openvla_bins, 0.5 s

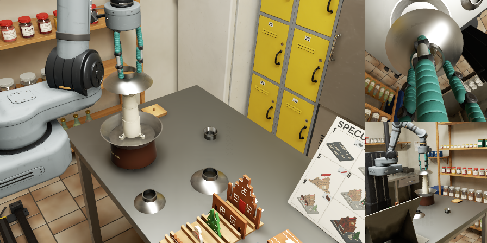R -171 -162 1178, -1 83 56, 62 44 -65, 58. Base. Camera 1748, 1 -83 -56

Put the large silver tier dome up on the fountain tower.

129 160 149 127 129 127 97 128 128 128
